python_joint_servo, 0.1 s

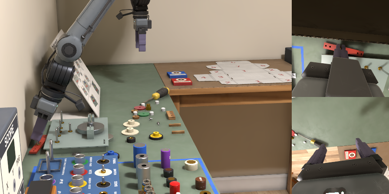R joints 19 60 -86 123 -40 -56 -60, 138 -223 180, 1 3 -100, 6 -100 -3, 94. L joints 36 38 -87 41 -14 -4 84, 493 446 39, 40 1 -92, -7 -100 -4, 5. Torso joints 716. Base. Camera 267 1793 526, -7 -96 -27, -100 8 -2
right.servo_j([0.327, 1.043, -1.507, 2.151, -0.698, -0.973, -1.052])
right.gripper.move(0.094)
left.servo_j([0.622, 0.671, -1.515, 0.721, -0.251, -0.066, 1.463])
left.gripper.move(0.005)
torso.move(0.716)
base.move(0.000, 0.000, 0.000)

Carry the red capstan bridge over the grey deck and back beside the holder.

left.servo_j([0.618, 0.673, -1.503, 0.732, -0.254, -0.086, 1.480])
left.gripper.move(0.000)
